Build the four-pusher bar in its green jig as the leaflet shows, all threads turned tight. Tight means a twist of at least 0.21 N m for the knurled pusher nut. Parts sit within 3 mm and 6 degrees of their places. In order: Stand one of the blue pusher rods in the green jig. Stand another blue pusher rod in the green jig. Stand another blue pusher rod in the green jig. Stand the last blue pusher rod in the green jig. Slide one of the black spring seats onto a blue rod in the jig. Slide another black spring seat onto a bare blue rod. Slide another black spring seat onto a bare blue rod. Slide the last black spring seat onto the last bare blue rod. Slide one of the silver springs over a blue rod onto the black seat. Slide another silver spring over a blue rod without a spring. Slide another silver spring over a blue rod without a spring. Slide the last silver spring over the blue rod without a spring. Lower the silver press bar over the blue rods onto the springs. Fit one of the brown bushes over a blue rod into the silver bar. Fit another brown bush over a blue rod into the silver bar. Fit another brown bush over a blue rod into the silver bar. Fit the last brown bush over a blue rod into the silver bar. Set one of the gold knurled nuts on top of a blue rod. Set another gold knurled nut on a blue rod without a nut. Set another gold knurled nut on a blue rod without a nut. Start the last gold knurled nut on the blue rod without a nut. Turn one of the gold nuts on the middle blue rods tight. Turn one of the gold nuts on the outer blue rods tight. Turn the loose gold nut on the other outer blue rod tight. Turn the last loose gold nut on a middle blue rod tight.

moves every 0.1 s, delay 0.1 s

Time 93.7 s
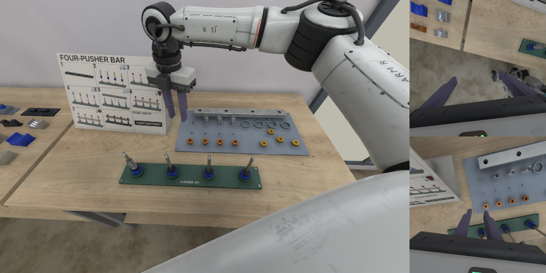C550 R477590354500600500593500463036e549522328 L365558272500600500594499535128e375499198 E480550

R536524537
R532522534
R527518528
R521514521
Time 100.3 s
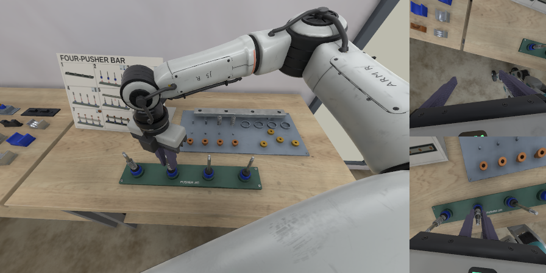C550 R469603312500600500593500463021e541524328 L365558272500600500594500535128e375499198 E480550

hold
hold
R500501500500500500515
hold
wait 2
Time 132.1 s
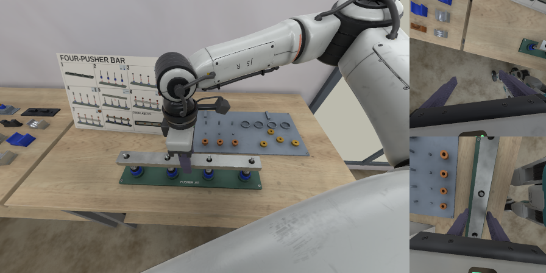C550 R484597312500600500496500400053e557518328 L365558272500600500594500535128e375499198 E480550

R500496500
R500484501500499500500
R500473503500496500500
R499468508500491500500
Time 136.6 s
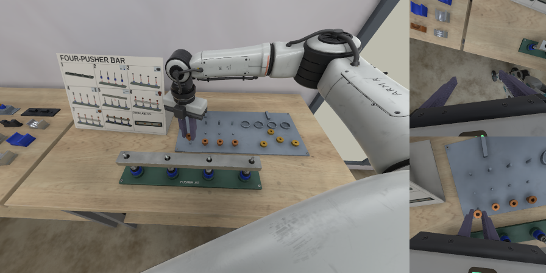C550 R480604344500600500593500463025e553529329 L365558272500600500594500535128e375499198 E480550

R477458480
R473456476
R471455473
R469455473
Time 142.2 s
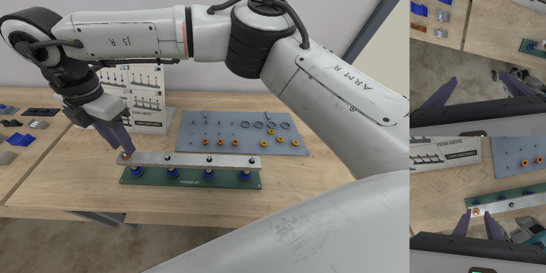C550 R443581316500600500593500463040e520516319 L365558272500600500594499535128e375499198 E480550

R544506524
R548519526
R548526526
R548529526
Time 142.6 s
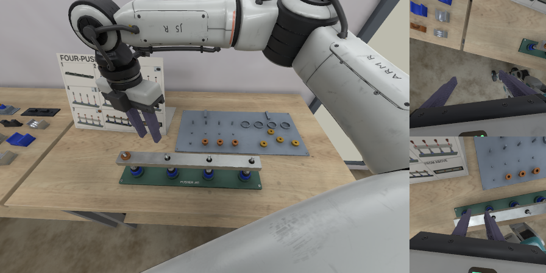C550 R462585326499600500593501463040e540519327 L365558272500600500594499535128e375499198 E480550

R548529526
R547529526
R545528525e540511501
R540525521
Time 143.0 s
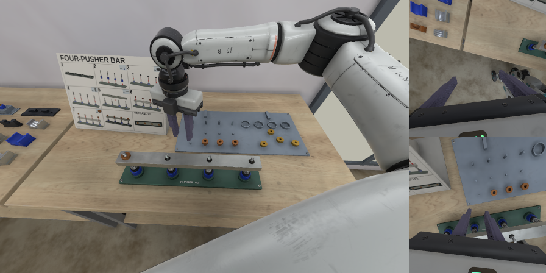C550 R483598338499600500593500463040e560526329 L365558272500600500594499535128e375499198 E480550

R533520517
R523514513
R515509508
R507504504
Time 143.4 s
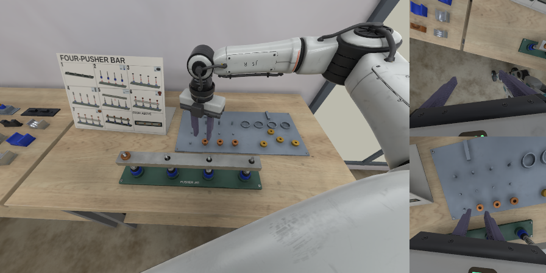C550 R495606345500600500593500463040e569529328 L365558272500600500594500535128e375499198 E480550

R502501501
hold
hold
hold
R499512500
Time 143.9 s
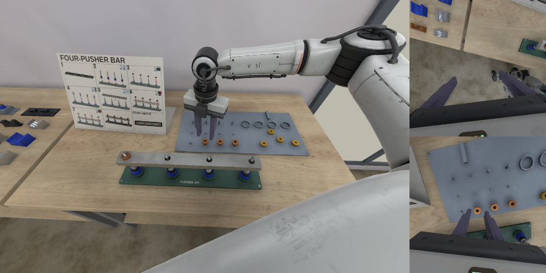C550 R497607346500600500593500463040e569529328 L365558272500600500594500535128e375499198 E480550

R499522500
R499522500
R499515500
R500507500
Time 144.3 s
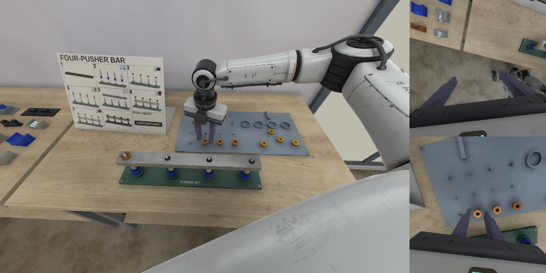C550 R496615345500600500593500463040e568533329 L365558272500600500594500535128e375499198 E480550

R500502500
hold
hold
R500500500500500500460
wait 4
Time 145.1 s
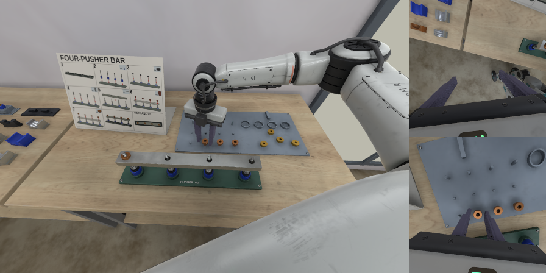C550 R496616346500600500593500463034e568533329 L365558272500600500594500535128e375499198 E480550

hold
R500498500
R500487500
R499474499
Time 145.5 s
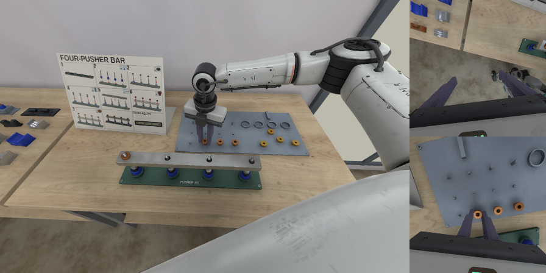C550 R496615345500600500593500463025e568532329 L365558272500600500594500535128e375499198 E480550

R496465494
R493462487e496479499
R487459479
R483457474
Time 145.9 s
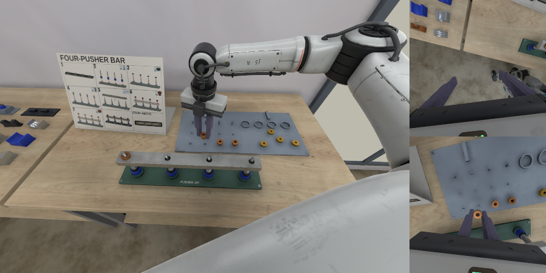C550 R494599342500600500593500463025e567524328 L365558272500600500594500535128e375499198 E480550

R481455470
R480454469
R478455470
R476456472
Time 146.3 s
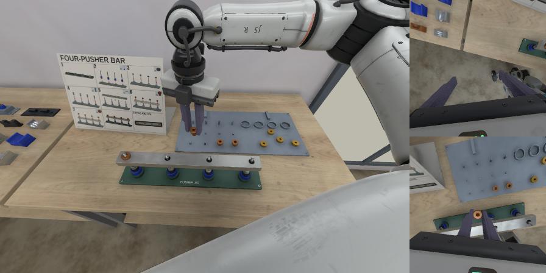C550 R486579328500600501593500463025e559514327 L365558272500600500594500535128e375499198 E480550

R477460477e475475492
R479467482
R481478487
R484491491
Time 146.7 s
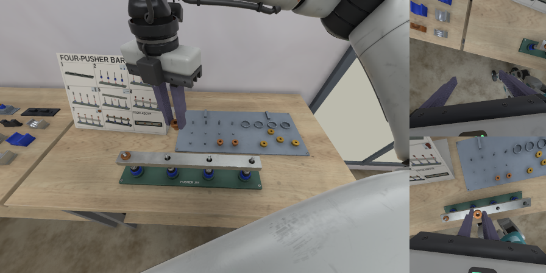C550 R476563319500600500593500463025e549505324 L365558272500600500594500535128e375498198 E480550

R487510494
R490528496
R494536498
R497536499
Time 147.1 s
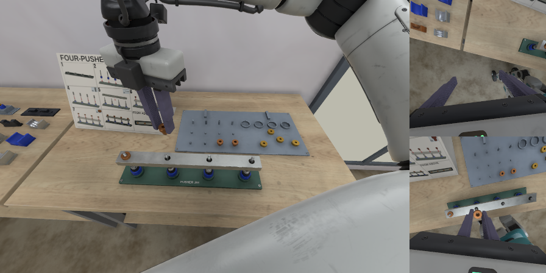C550 R471569316500600500593500463025e545509325 L365558272500600500594500535128e375498198 E480550

R499528499
R500518500
R500509501
hold
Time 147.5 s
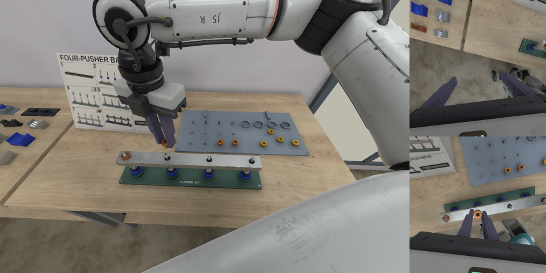C550 R470580316500600500593500463025e545513326 L365558272500600500594500535128e375498198 E480550

hold
hold
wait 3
R498500493
R495501487
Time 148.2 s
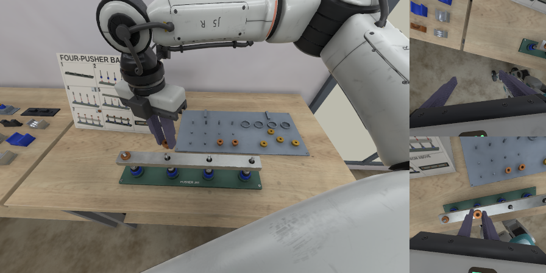C550 R470581315500600500593500463025e544513326 L365558272500600500594500535128e375498198 E480550

R496502489
R498504495
R499507499
R500509500
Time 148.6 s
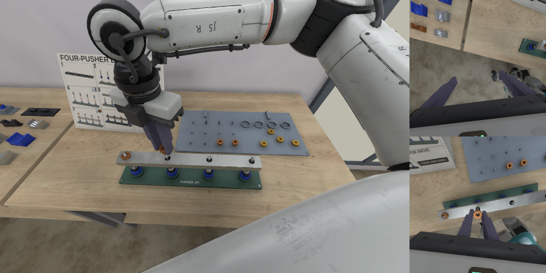C550 R469582312500600500593500463025e542514326 L365558272500600500594500535128e375498198 E480550

R500510500
R501511500
R501511500
R500510500
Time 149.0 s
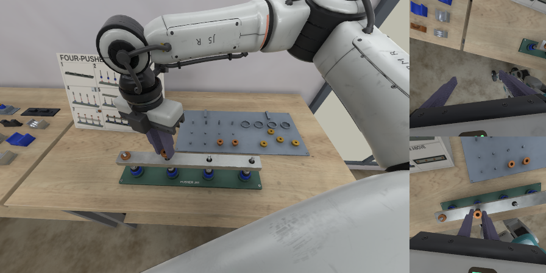C550 R469587312500600500593500463025e543516326 L365558272500600500594500535128e375498198 E480550

R500511500e499501500
R500511500
R500508500
R500506500
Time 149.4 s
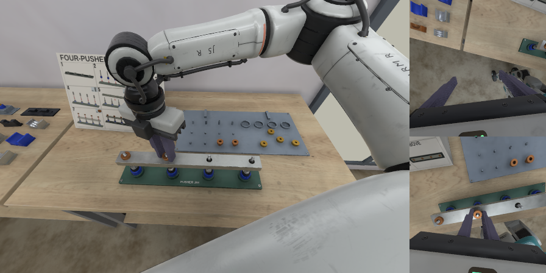C550 R469591312500600500593500463025e542517327 L365558272500600500594500535128e375498198 E480550

hold
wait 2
R500500500500500500515
hold
hold
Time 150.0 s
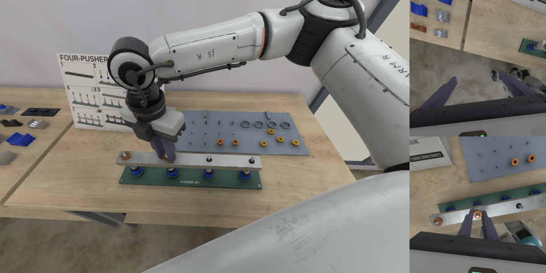C550 R469592312500600500593500463028e542518327 L365558272500600500594500535128e375498198 E480550

hold
R501491501
R503476502
R509469507
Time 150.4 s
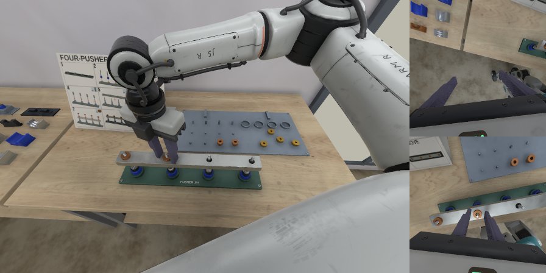C550 R469589312500600500593500463040e543515326 L365558272500600500594500535128e375498198 E480550

R518473513
R528487521
R537505528
R541521531
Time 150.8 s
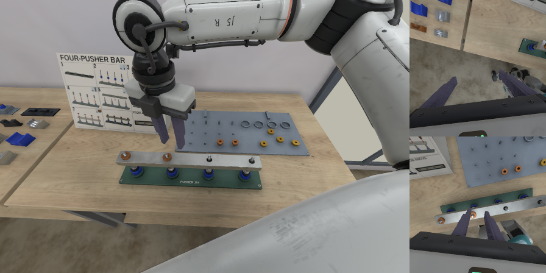C550 R479581320499600500593501463040e556514327 L365558272500600500594499535128e375499198 E480550

R542530532
R542534531e539517498
R542535531
R538532529
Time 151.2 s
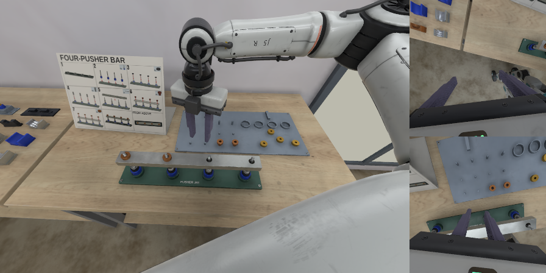C550 R497594334500600500593500463040e574523326 L365558272500600500594499535128e375499198 E480550

R532528525
R524521519
R517514512
R510508507
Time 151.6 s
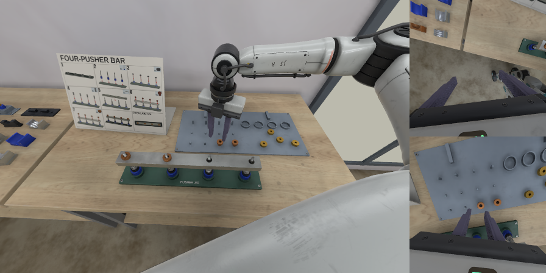C550 R510605344500600500593500463040e583528324 L365558272500600500594499535128e375499198 E480550

R504503503
R500500501
hold
hold
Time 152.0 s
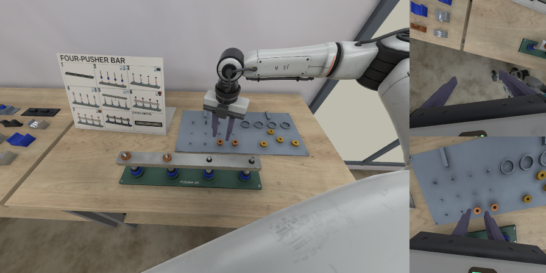C550 R512607345500600500593500463040e583529324 L365558272500600500594500535128e375499198 E480550

hold
R499511500
R498522500
R499522500
R500515500
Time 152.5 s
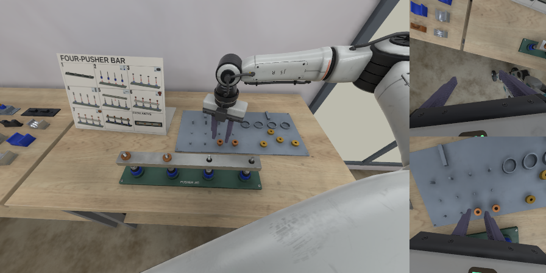C550 R511613345500600500593500463040e582532325 L365558272500600500594500535128e375499198 E480550

R500508500
hold
hold
hold
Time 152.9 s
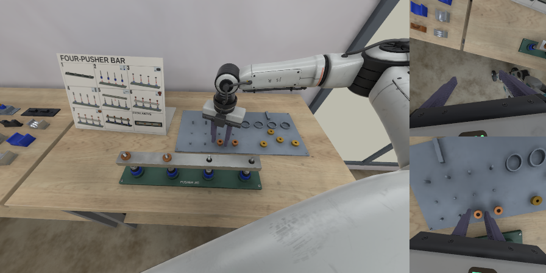C550 R511616345500600500593500463040e582533325 L365558272500600500594500535128e375499198 E480550

R500499500500500500460
hold
hold
hold
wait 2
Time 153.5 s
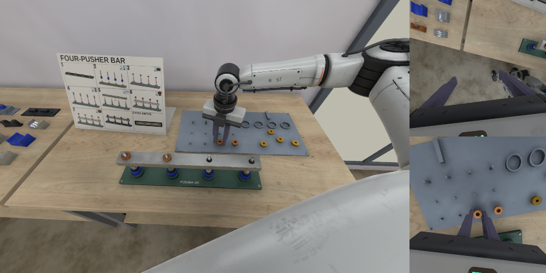C550 R511616345500600500593500463025e582533325 L365558272500600500594500535128e375499198 E480550

R500493500
R500480500e501488499
R500469497
R500463491
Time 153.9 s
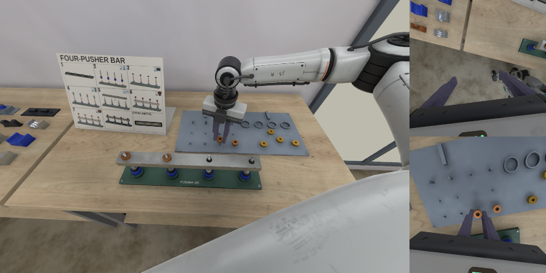C550 R511608345500600500593500463025e583529324 L365558272500600500594500535128e375499198 E480550

R498459483
R497456476
R497454472
R496453469e499475495
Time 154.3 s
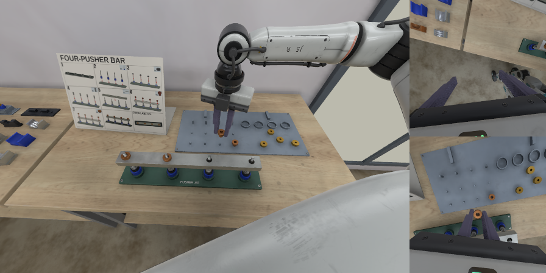C550 R510588335500600501593500463025e584521323 L365558272500600500594500535128e375499198 E480550

R494453469
R492454470
R490458474
R489465479
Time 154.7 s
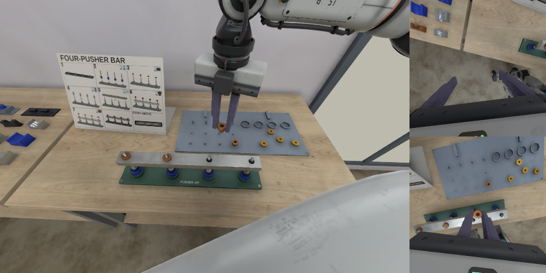C550 R507568322500600501593500463025e581510321 L365558272500600500594500535128e375499198 E480550

R489476484
R490487488
R491503492
R492522494
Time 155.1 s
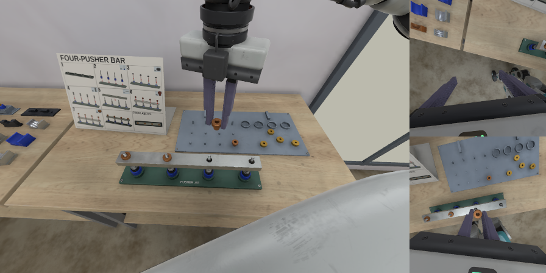C550 R502562316500600500593500463025e576506321 L365558272500600500594500535128e375499198 E480550

R495534496e497510505
R498537498
R499531499
R500522499
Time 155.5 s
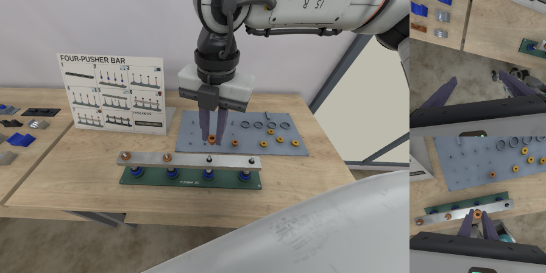C550 R501577315500600500593500463025e576512323 L365558272500600500594500535128e375499198 E480550

R500512500
R500504500
R500501500
hold
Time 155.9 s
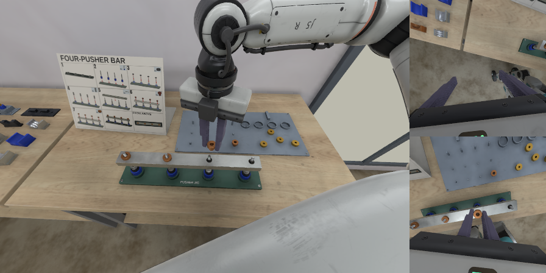C550 R501581315500600500593500463025e576514324 L365558272500600500594500535128e375499198 E480550

hold
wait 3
R497500494
R495501488
R496502490
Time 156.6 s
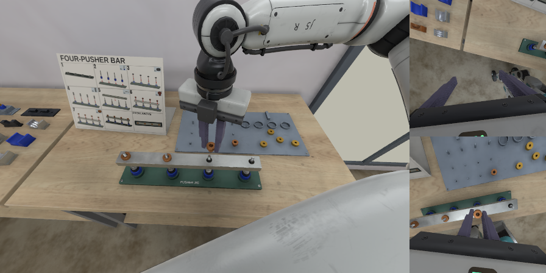C550 R500581312500600500593500463025e574513324 L365558272500600500594500535128e375499198 E480550

R498504495
R500507499
R500509500
R500510500
